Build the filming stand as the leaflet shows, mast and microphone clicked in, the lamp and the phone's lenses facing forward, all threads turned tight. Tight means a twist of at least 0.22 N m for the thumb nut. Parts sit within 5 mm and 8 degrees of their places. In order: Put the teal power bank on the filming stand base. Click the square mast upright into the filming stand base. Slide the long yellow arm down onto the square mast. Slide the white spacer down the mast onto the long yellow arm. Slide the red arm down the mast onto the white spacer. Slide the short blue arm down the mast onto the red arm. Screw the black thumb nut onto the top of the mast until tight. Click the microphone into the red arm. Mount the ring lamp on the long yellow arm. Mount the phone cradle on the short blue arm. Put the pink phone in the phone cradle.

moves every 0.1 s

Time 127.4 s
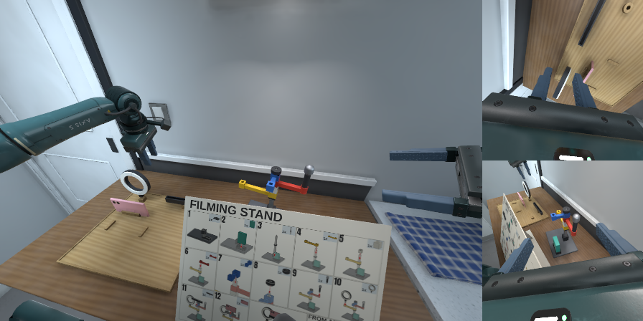C532 R570546312433538563560479577110e618587237 L417574371491597521491520402037e387536295

L437508507481507508500
L442510507485507507500
L450512507491506506500e508498509
L469514505496504504500e503500502
L488514503
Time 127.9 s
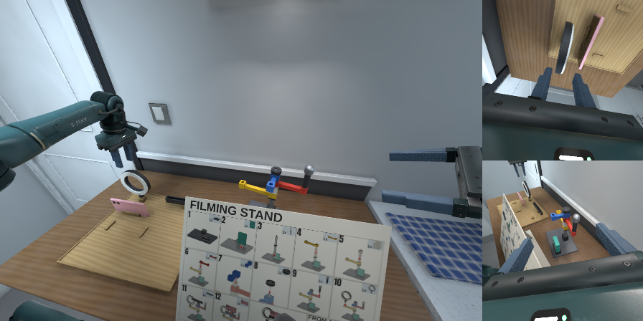C532 R570546312433538563560479577110e618588237 L393581375483599503481500402037e391536299

L498510501
hold
hold
hold
L502507502
L503515502
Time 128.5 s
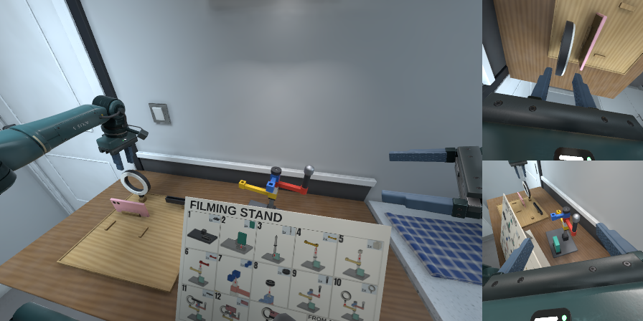C532 R570546312433538563560479577110e618588237 L393584375483598503481500402037e390537299

L502525502
L501530501
L501527500
L500518500
L500509500
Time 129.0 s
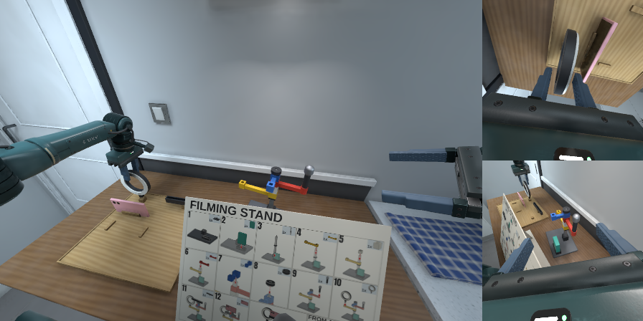C532 R570546312433538563560479577110e618588237 L393597376483598503481500402037e391542299

hold
hold
L500499500500501500463
hold
L500500500
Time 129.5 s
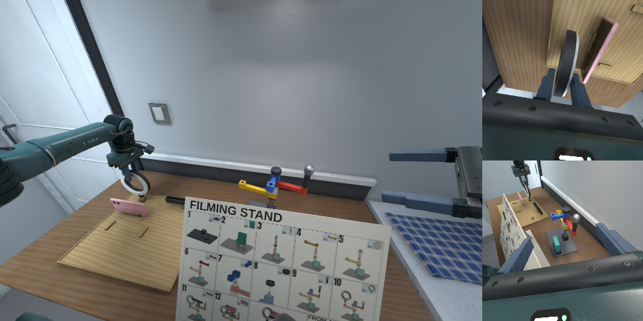C532 R570546312433538563560479577110e618588237 L393597376483598503480500402023e390542299

hold
hold
hold
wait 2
L500493500
L501484500
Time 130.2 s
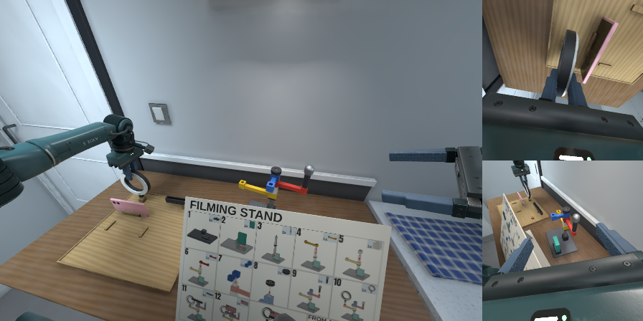C532 R570546312433538563560479577110e618588237 L393596375483598503480500402018e390542299

L506470500
L513461499501501500500
L531464498504502499500
L548473498507504499500
L558480499512506497500
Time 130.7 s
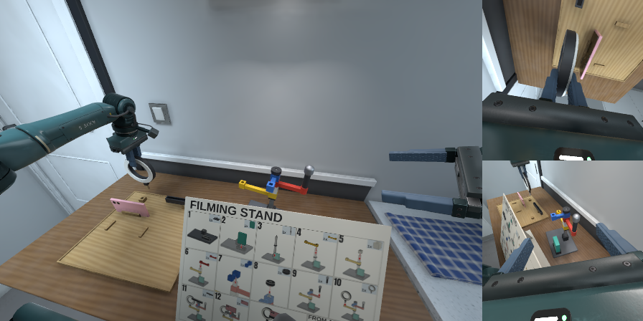C532 R570546312433538563560479577110e618588237 L406580375484598510477506403018e390537299

L562483499516507495500e495496494
L563484498515507493500e498495497
L564485497512506493500
L564486497507505494500
L563486496501505496500
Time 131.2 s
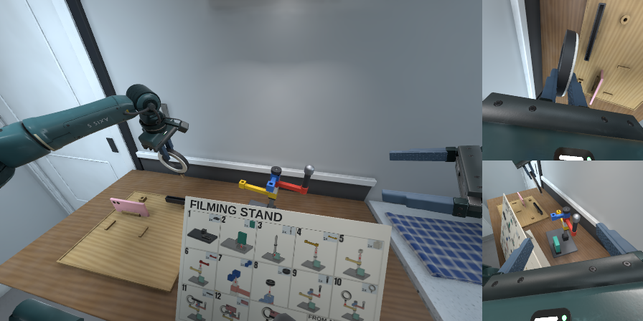C532 R570546312433538563560479577110e618587237 L440571373496594534468531410018e392534301

L563486494498505497500
L563486493497504498500
L561486492493502501500
L560486492488502505500e557481526
L559486492486501509500
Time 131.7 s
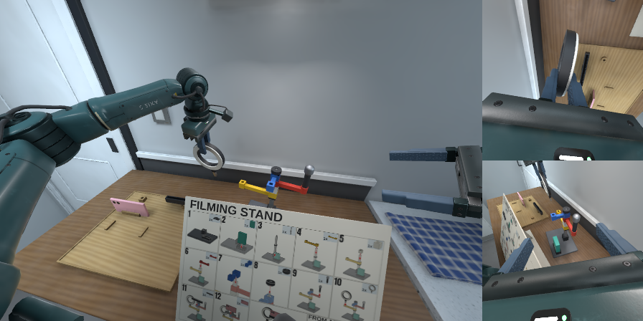C532 R570546312433538563560479577110e618587237 L473563369497597523462520410018e415528315

L558487491487501510500
L556490491491502508500e569481508
L549494493495502505500e555485500
L530502497
L511511499500501500500
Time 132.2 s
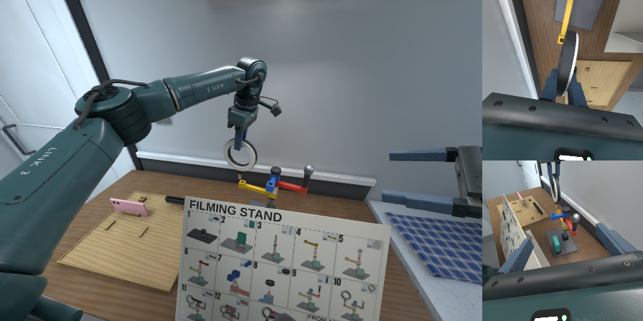C532 R570546312433538563560479577110e618587237 L499560366485598508459501409018e447520319

L501510501
hold
hold
hold
L501502502499500501500
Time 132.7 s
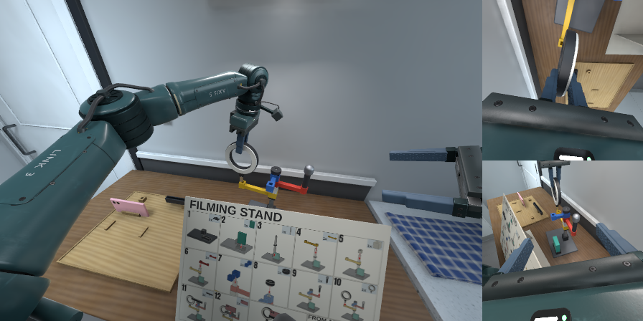C532 R570546312433538563560479577110e618587237 L500562366485599508458501409018e447522319

L503504505
L504506505
L503507504500500501500
L501508503
L501509501
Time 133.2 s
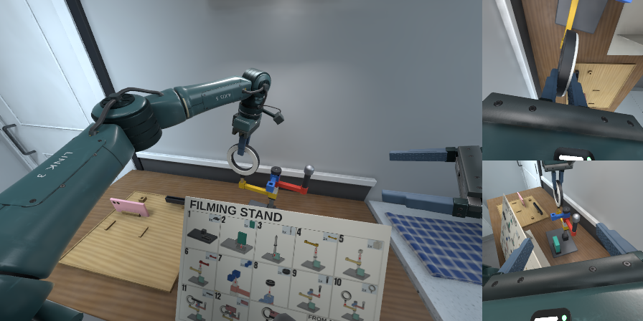C532 R570546312433538563560479577110e618587237 L501566368483598507458500409018e451523320

L500509500
L500508500
L500507500
L500507500
hold
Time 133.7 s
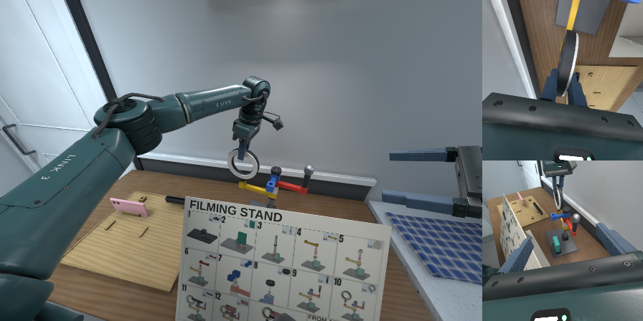C532 R570546312433538563560479577110e618587237 L501570368483598507458500409018e450525320

hold
hold
L500501500500500500510
hold
hold
hold
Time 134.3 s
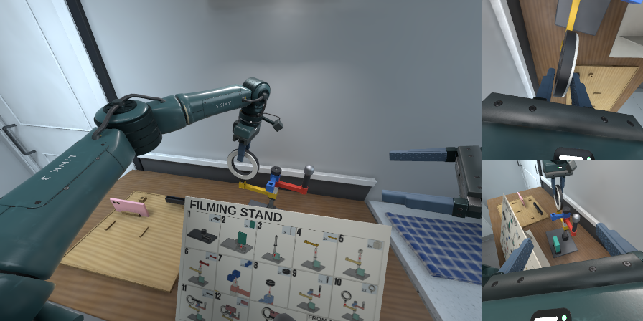C532 R570546312433538563560479577110e618587237 L501570368483598507458500409028e450526320

L500499500
L500492500
L500483500
L500470500
L497461499
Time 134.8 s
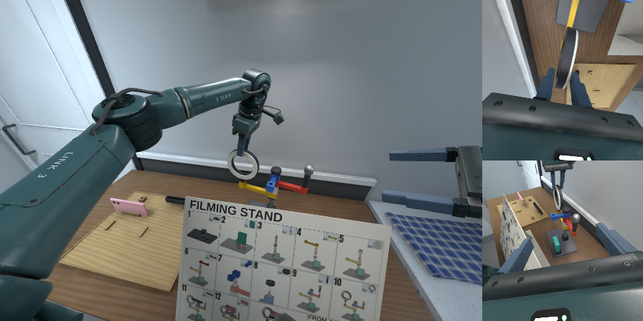C532 R570546312433538563560479577110e618587237 L501563368483598507458500409028e451522319

L486463499500498499500
L474474499501497499507e477481494
L462501500504496496500e452492497
L456527501506496494500e435509497
L453542501507496494500
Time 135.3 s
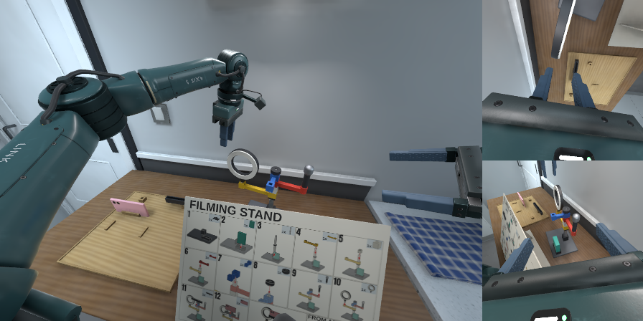C532 R570546312433538563560479577110e618588237 L486558368488599512464507407035e433518317

L455543500506496495500
L455544498502496498500
L454544497498495502500
L453544497494493505500
L452544496491493506500
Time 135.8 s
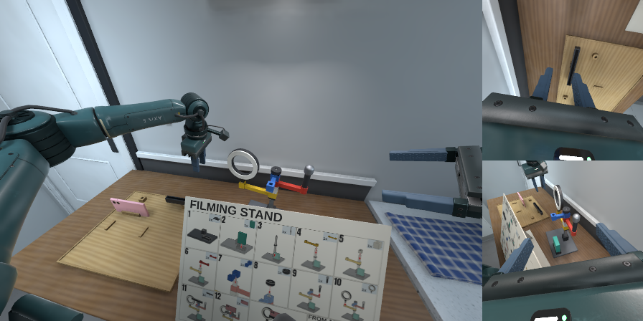C532 R570546312433538563560479577110e618587237 L461582367488598512473509404035e410529312

L456544496493494504500
L462543497496495503500
L474541499498497501500
L486538499499498500500e495513498
L494530500e499509500
